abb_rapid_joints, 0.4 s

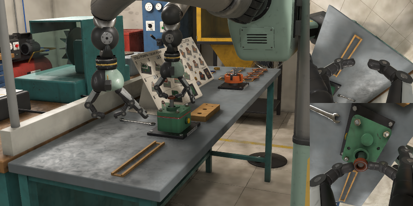R joints 102 19 -115 119 -67 -2 -16, 409 -58 135, 3 0 -100, -91 -42 -3, 25, tips 0 -23 129, 23 82 144, 0 19 130, -23 79 145. L joints 122 70 -131 123 -76 2 -12, 414 378 179, 1 0 -100, 87 49 1, 24, tips 0 22 129, 23 -102 129, 0 -20 130, -23 -101 131. Torso joints 836. Base. Camera -204 1329 511, 43 -87 -25, -90 -44 -4
T_ROB_R: MoveAbsJ [102.0,18.5,-114.5,119.4,-66.6,-1.8,-16.4], vmax, fine, tool0;
T_ROB_R: g_MoveTo 24.6;
T_ROB_R: Set_thumb [0.0,-23.4,128.8];
T_ROB_R: Set_index [23.0,82.4,143.7];
T_ROB_R: Set_middle [0.0,18.9,129.9];
T_ROB_R: Set_ring [-23.0,78.6,144.9];
T_ROB_L: MoveAbsJ [121.9,70.2,-130.5,122.5,-75.7,2.5,-11.7], vmax, fine, tool0;
T_ROB_L: g_MoveTo 23.9;
T_ROB_L: Set_thumb [0.0,21.7,128.9];
T_ROB_L: Set_index [23.0,-102.4,129.3];
T_ROB_L: Set_middle [0.0,-19.9,130.1];
T_ROB_L: Set_ring [-23.0,-100.7,131.0];
Set_torso [836.3];
Set_base [0.0,0.0,0.0];

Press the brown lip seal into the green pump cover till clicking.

T_ROB_R: MoveAbsJ [100.9,18.2,-115.2,118.7,-66.1,-2.9,-16.8], vmax, fine, tool0;
T_ROB_R: g_MoveTo 9.8;
T_ROB_R: Set_thumb [0.0,-19.1,126.5];
T_ROB_R: Set_index [23.0,82.1,143.8];
T_ROB_R: Set_middle [0.0,12.6,127.6];
T_ROB_R: Set_ring [-23.0,78.3,145.1];
T_ROB_L: g_MoveTo 24.1;
T_ROB_L: Set_thumb [0.0,21.6,128.9];
T_ROB_L: Set_index [23.0,-101.7,130.0];
T_ROB_L: Set_middle [0.0,-20.0,130.1];
T_ROB_L: Set_ring [-23.0,-103.6,128.0];
Set_base [-0.1,-0.1,0.0];
